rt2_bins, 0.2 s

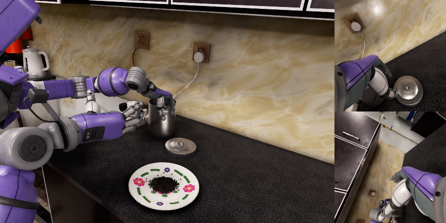R 468 -44 391, 8 99 13, 97 -5 -25, 96, tips 15 -12 123, 21 106 124, 4 106 125, -13 107 122. L 628 373 171, 27 -6 -96, -69 -71 -15, 24, tips 15 -17 124, 16 -71 125, 6 -43 73, -10 -40 65. Camera 549 -580 599, 7 91 -40, 100 -6 5

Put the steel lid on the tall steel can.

0 128 128 128 128 128 128 0 128 128 128 128 128 128 128 128 128 128 128 128 148 125 100 114 129 154 194 127 133 129 127 121 129 128 128 130 128 128 130
